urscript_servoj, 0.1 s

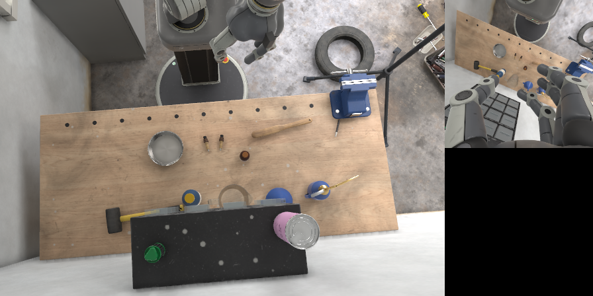R joints -28 -8 3 84 -61 139 -134, 370 140 705, 1 -16 -99, -33 93 -15, 80, tips 0 -54 179, 30 45 181, 0 50 180, -30 7 177. Torso joints 950. Camera 719 64 1436, -16 2 -99, 8 100 0
servoj([-0.4841, -0.1348, 0.0451, 1.4595, -1.0651, 2.4211, -2.3418])
rq_move(121)
set_thumb([0.000, -0.054, 0.179])
set_index([0.030, 0.045, 0.181])
set_middle([0.000, 0.050, 0.180])
set_ring([-0.030, 0.007, 0.177])
set_torso([0.950])

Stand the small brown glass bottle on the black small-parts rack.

servoj([-0.5078, -0.1401, 0.0642, 1.5653, -1.0122, 2.2621, -2.3267])
rq_move(139)
set_thumb([0.000, -0.046, 0.176])
set_index([0.030, 0.042, 0.180])
set_middle([0.000, 0.046, 0.178])
set_ring([-0.030, -0.005, 0.171])
